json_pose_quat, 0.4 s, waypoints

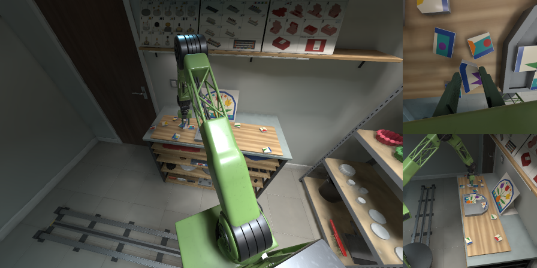R 903 -15 970, 0 0 -100, -37 -93 0, 38. Base. Camera 17 166 1740, 67 -24 -70, -34 -94 0
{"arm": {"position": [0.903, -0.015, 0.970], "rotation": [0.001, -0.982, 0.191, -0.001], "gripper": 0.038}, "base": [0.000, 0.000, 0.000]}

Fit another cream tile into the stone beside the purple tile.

{"arm": {"position": [0.890, -0.146, 0.969], "rotation": [-0.001, -0.914, 0.405, 0.000], "gripper": 0.029}}
